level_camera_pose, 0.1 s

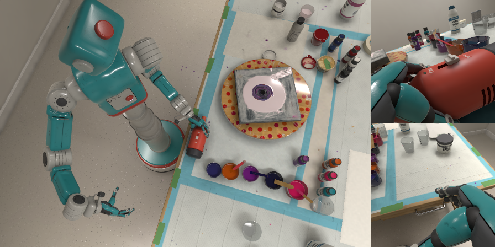R -281 865 16, 46 66 59, 54 32 -78, 63, tips 10 -13 78, 13 75 80, 2 76 79, -8 76 77, -18 74 63. L -27 1034 287, 8 72 -69, -93 30 20, 63, tips 6 7 81, 15 -69 82, 2 -65 83, -10 -63 80, -19 -63 70. Camera 1073, -8 95 31, 100 8 0
R430716254546566559554532422063t500500500i500500500m500500500r500500500l500500500 L493759322508572431407530520063t500500500i500500500m500500500r500500500l500500500

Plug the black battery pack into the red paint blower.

Ri500501499m500500499 Lt499502499i500498499m500498500r500498500l500498499
